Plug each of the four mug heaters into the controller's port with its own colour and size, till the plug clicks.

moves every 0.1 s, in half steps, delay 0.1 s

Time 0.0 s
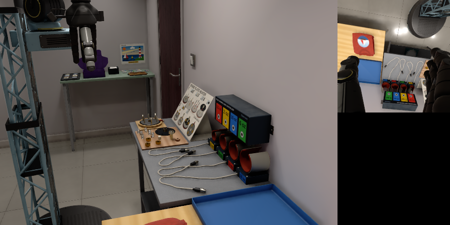C519 R430531489500600499466501594152t500408676i530590678m500590678r470590678e415381571

hold
Ri500503499r500503499
Ri500513494r500513494
Ri500520490r500520490
Ri500528483r500528483
Ri500521485r500521485
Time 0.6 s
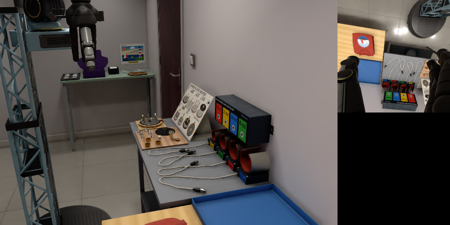C519 R430531489500600499466501594152t500408676i530606671m500590678r470606671e415381571

Ri500511491r500511491
Ri500505496r500505496
hold
Ri500507494r500507494
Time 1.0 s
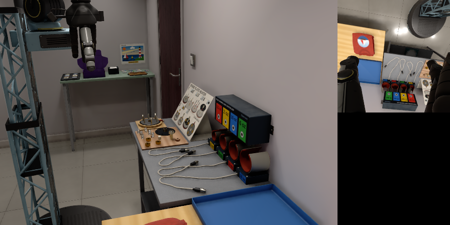C519 R430531489500600499466501594152t500407676i530619662m500590678r470619662e415381571

R502502501500494500500t500504500m500497500
R502504504500486500500t500507500m500493500e515506507
R507510508500470500500t500510500m500490500
R515518514500450500500t500510499m500490499
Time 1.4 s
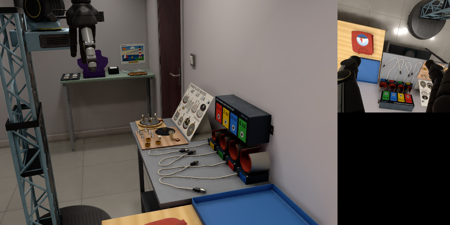C519 R431531490500600500459501591148t500413676i530624657m500585679r470624657e416382572

R518526519500430500500t500510499m500490499
R519532522500414500500t500508500m500490500
R527540528501402498500t500507500m500490500
R533546536501396498500t500506500m500489500
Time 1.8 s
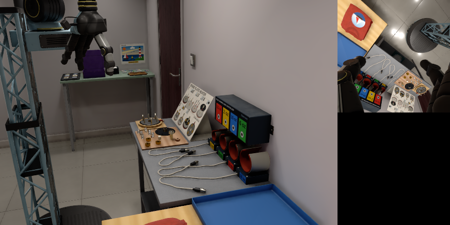C519 R435538494500600500417500555124t500424676i530625657m500571678r470625657e415382569

R536554538501396498500t500507500m500489500
R538558542501396498500t500507500m500489500
R542560544500396497500t500508499m500489500e500520460
R542560544500396497500t500508500m500488500e503522457
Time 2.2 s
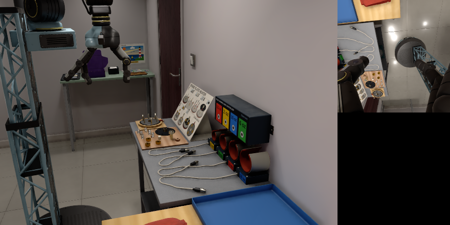C519 R443550502500600501402500480103t500431676i530625657m500558678r470625657e415385562

R540560543501396498500t500509500m500488498e508526456
R542560544501396498500t500509500m500488492e513532457
R543562543501396498500t500509500m500489487e517536458
R542562544501396498500t500509500m500490485e520538460
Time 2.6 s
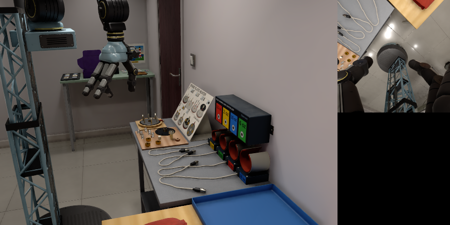C519 R452563511500600501445500416078t500441676i530625657m500542673r470625657e418391553

R542560544501396498500t500509500m500496493
R542560544501396498500t500510495m500497495
R542560544500396497500t500511490
R539562545501396498500t500511486
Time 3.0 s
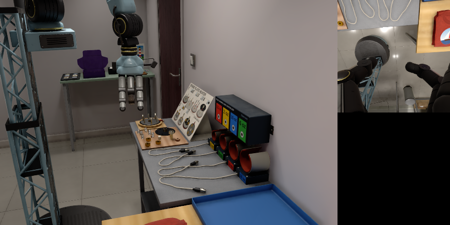C519 R460575519499600501511501401061t500450675i530625657m500535662r470625657e424400546

R540562543501396498500t500510486
R540562543501396498500t500508497i500499501m500493498r500499501
R542562544501396498500t500497503i500500499m500500499r500500499e539554482
R542560544501396498500t500498499m500501500e539556485
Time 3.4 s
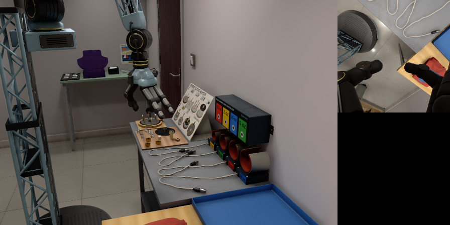C519 R470590530499600500584501446043t500465661i530624657m500531659r470624657e432411542

R540560543501398498500t500501497i500501499m500501500r500501499e542558492
R540562543498398499500t500505499i500500499m500492498r500500499e544558498
R540562546497398500500t500498501i500504496m500501501r500504496e548560507
R540562546496400502500t500500498i500505496m500503501r500505496
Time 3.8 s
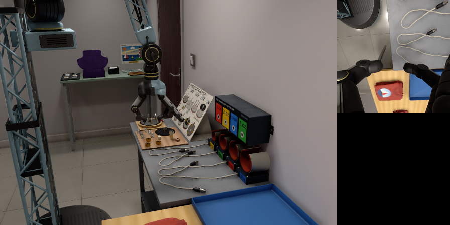C519 R479603539498600499598502521040t500465661i530620661m500529659r470620661e441424539

R540560546495402504500i500505496r500505496
R542560544495406504500i500505496r500505496
R542562544496410502500
R540562543499412502500e537566514
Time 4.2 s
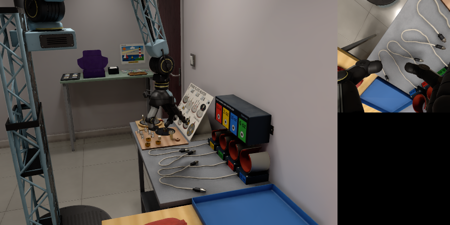C519 R489617549497600495559506581045t500464658i530624658m500533660r470624658e452437543

R542560544502414501500e527568501
R541560542503418500500e520572490
R541560542506422499500e513574483
R538558539508428499500e503578470
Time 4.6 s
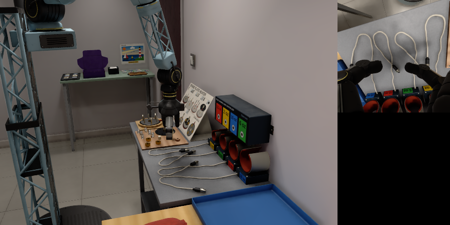C519 R498630558499600495499505600045t500464658i530625657m500533660r470625657e458452543

R536554538511434499500
R533548533514440498500
R532544530516444499500
R531542529516446499500
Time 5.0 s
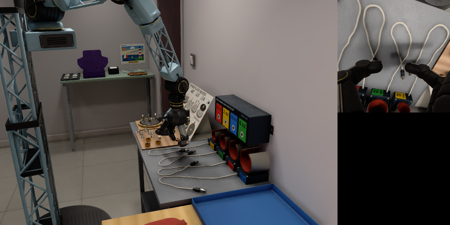C519 R505642566499600503452497588045t500464658i530625657m500533660r470625657e458470535

R531542529516448499500
R528538526516456499500
R523534523516464499500e477584475
R519528517513470500500e479574481
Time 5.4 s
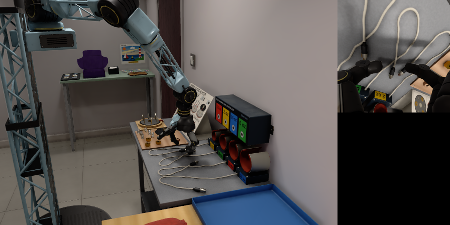C519 R511650572495599513425488564045t500464658i530625657m500533660r470625657e453489527

R515522514510476500500e488556493
R510514510507484500500
R506508505504492501500
R503504502503496500500
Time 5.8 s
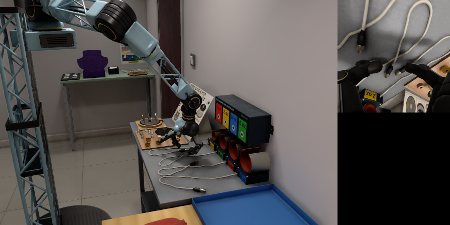C519 R514655575491598519415483551045t500464658i530625657m500533660r470625657e450502525

hold
hold
hold
R499502502t500501500m500497500
R499504504t500505500m500495500
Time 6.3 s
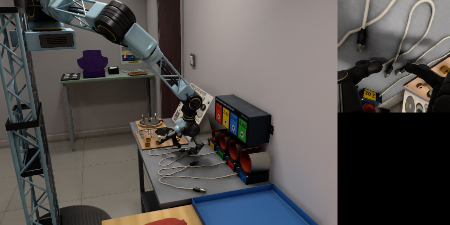C519 R514655575492598520415483549045t500464658i530625657m500533660r470625657e450503525

R500506507t500508500
R500506510m500495500
R500506510m500495500
R501506508t500499499i500499501m500498499r500499501
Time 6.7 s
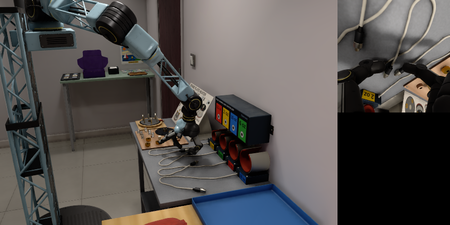C519 R514656576492598520415482549033t500471658i530625657m500527660r470625657e450504526

R501508508t500504498i500495504m500492497r500495504
R500508510t500500499i500499500m500499501r500499500
R500506510i500501499m500499501r500501499
R501506508t500504499i500498502m500493498r500498502
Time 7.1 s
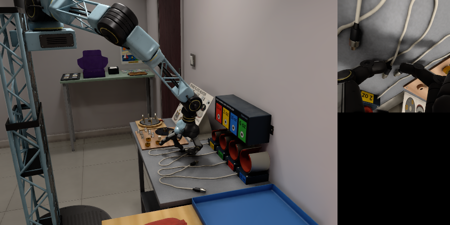C519 R514658578491598520415482549027t500473657i530622659m500523659r470622659e451505527

R501506508t500501501i500502499m500501501r500502499
R501506508m500503501
R501506508
R500508510
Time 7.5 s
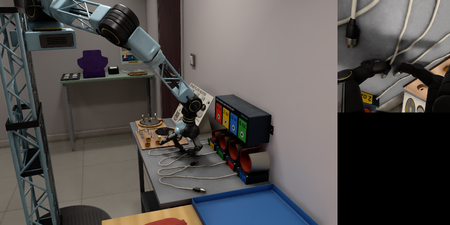C519 R515659580492598520415483549026t500474658i530625657m500523660r470625657e452506529

R500508510
R501508508
R502508507
R502508507
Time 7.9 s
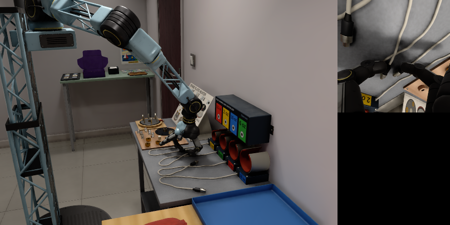C519 R515661582492598520415483549028t500474658i530625657m500525660r470625657e453507530

R504508508
R505508506
R506508505
R508506503
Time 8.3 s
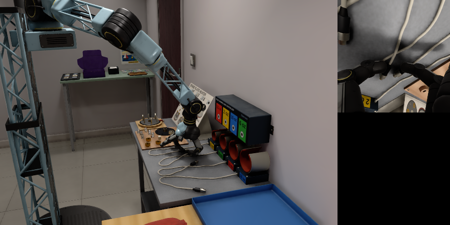C519 R516663583491598520415482549028t500474658i530625657m500525660r470625657e454509532

R508508503
R505508504
R505510504
R499498502
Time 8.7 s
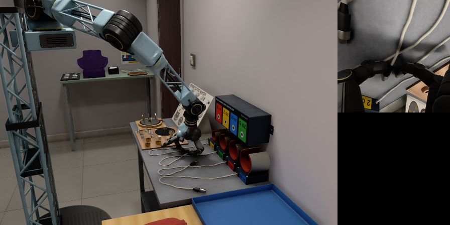C519 R517664584492598520415483550027t500474657i530625657m500525660r470625657e454511533

Rt500498502
Rt500497502
Rt500499500
Rt500499500
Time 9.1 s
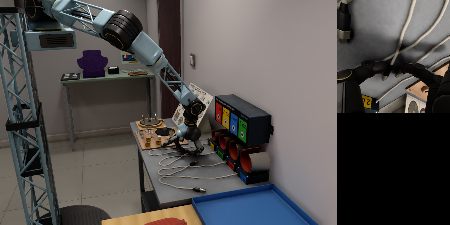C519 R517664584492598520415483550027t500474658i530625657m500525660r470625657e455511533

hold
Rt500503500m500497500
R502502501t500505500m500495500
R502504501m500495500
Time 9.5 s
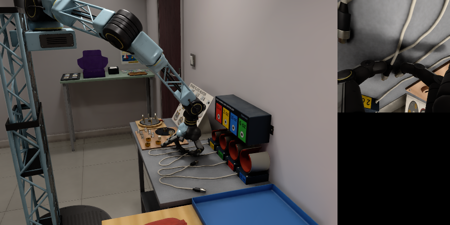C519 R517664584492598520415483549025t500474658i530625657m500523660r470625657e454511533

R500504503t500504500m500495500
R499504502m500495500
Rt500498500m500495500
R499504502m500495500
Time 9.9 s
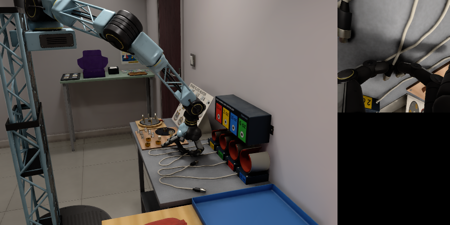C519 R518664584492598520415483549016t500478658i530625657m500517660r470625657e455511534

Rm500495500
Rt500498501m500495500
Rm500495500
Rm500495500
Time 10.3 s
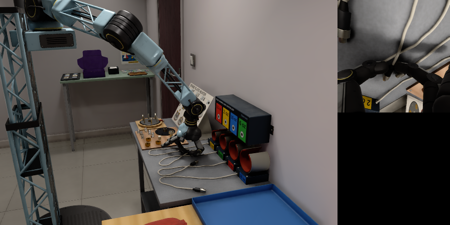C519 R518664584492598520415483549012t500477656i530625657m500512660r470625657e455511534

Rm500495500
Rm500495500
Rm500494499
Rt500507499i500498501m500491495r500498501
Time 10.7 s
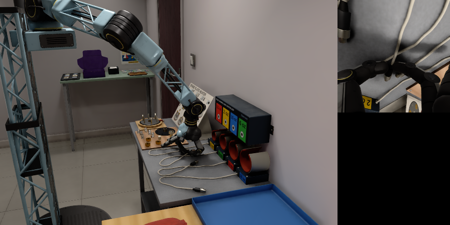C519 R518664584492598520415483549006t500477657i530625657m500507661r470625657e455511534

Rt500514495i500495504m500483487r500495504
Rt500520491i500493506m500476481r500493506
Ri500492506m500478483r500492506
R496502502t500518491i500492506r500492506
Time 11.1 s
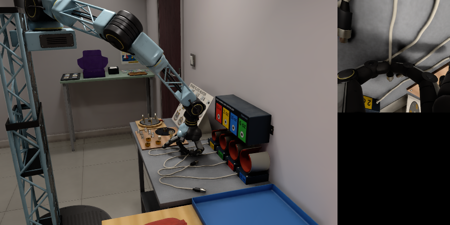C519 R518664584492598520415483549000t500481657i530619661m500502659r470619661e455511534

R496498502i500492506m500476482r500492506
R496486502t500518490i500492505r500492505
R501474498t500517491i500492505m500477483r500492505
R510464490500502500500t500514493i500492505m500481487r500492505
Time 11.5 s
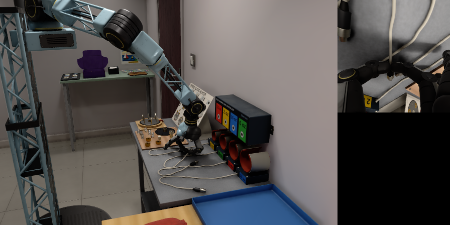C519 R517663584492598520415483549000t500482658i530611668m500502660r470611668e455510533

R521458476500504500500t500511495i500492505m500486491r500492505
R536452457498510499500t500510495i500492505m500487492r500492505
R548448441497518498500i500493503r500493504e490470480
R554446433495524496500t500510494i500496502m500486490r500496502e489472479
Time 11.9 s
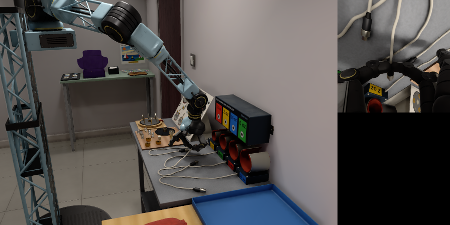C519 R523653577494598519418484554000t500483659i530600675m500503661r470600675e454504531

R554448430495528496500m500487491r500499500e491468483
R558448428494532495500t500511493i500497501m500485489e496464489
R555454431494534495500t500513492i500498500m500482487r500499500
R551458436495534494500t500515491m500480485r500498501
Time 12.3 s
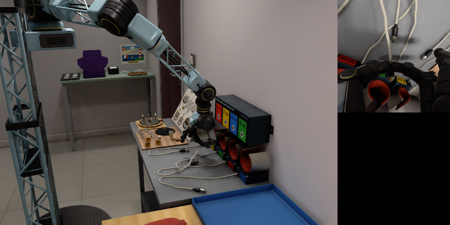C519 R535642562501599516431489572000t500483659i530595676m500503661r470597675e452497527

R543464444495534494500t500516490m500478483
R535470454492534494500t500518488m500475480
R530476465492534494500m500474479r500499500
R525480471494536495500t500518488
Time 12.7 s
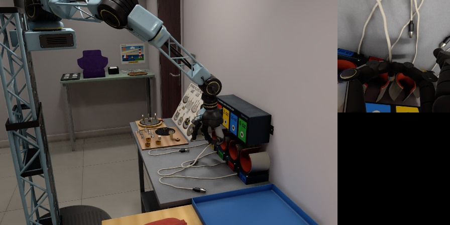C519 R544635550508599511451495587000t500483659i530595676m500503661r470595676e453491527

R527478465494532495500i500500501
R538472454494524495500e505488504
R547466442495516496500
R549464437i500498500m500476481r500499500
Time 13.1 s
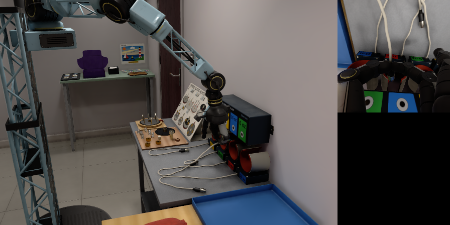C519 R551629541513599504471500596000t500483659i530595676m500503661r470595676e455486529

R544468446t500514491i500498501m500480485r500497501
R531478463500500500500t500511493i500496501m500485489r500495502
R517488481t500509494i500498501m500487491r500498501
Ri500499500r500501500
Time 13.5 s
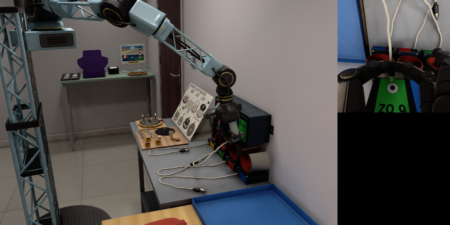C519 R559624531513599504473500596000t500483659i530592677m500503661r470591677e455489529

Ri500502499
Rr500502499
Ri500502499
R497496500r500501499
R494494501499502502500
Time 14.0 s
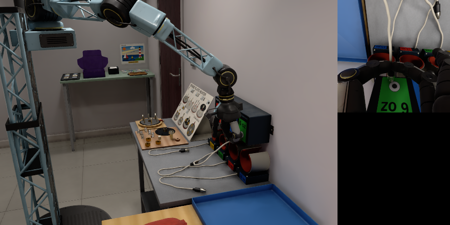C519 R560623531514599504473500596000t500483659i530593677m500503661r470593677e455489530

R496490502498502506500r500501500
R498488506500500507500
R500488507500502507500
R498490503497502508500
